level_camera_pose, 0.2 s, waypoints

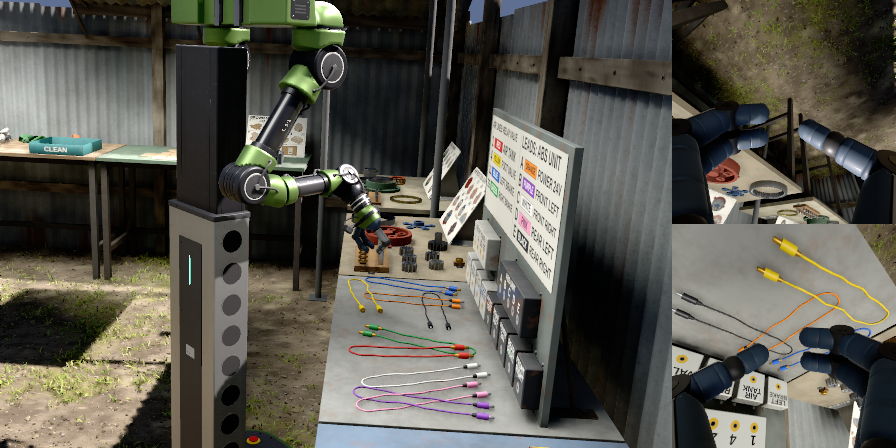R 141 581 2027, 25 94 23, -67 0 75, 24, tips 0 -21 129, 12 20 131, -12 20 131. L -255 583 2626, 16 97 20, -78 0 62, 24, tips 0 21 130, 12 -20 131, -12 -20 131. Base. Camera 766, 1 24 97, 100 -5 0
R535645757525594523433500575024t500500500i500500500m500500500 L436646906516597520422500562024t500500500i500500500m500500500 B500500500

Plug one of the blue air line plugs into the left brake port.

R535645756526594523433500575025 L436646906516597520422500562023 B522522519
